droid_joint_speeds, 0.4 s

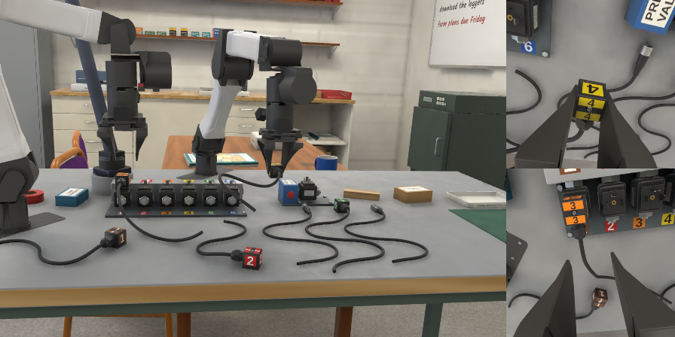R joints 49 -14 115 78 89 93, 168 -106 130, 0 2 -100, 70 71 2, 41. L joints 32 37 59 80 90 -17, 410 99 105, 6 -3 -100, 75 66 2, 27. Camera 904 -769 331, -52 82 -22, 84 54 4

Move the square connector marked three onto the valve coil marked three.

[0.58, 0.00, 0.18, -0.16, 0.00, 0.77, 0.45, 0.00, 0.00, 0.00, 0.00, 0.00, 0.00, 0.77]
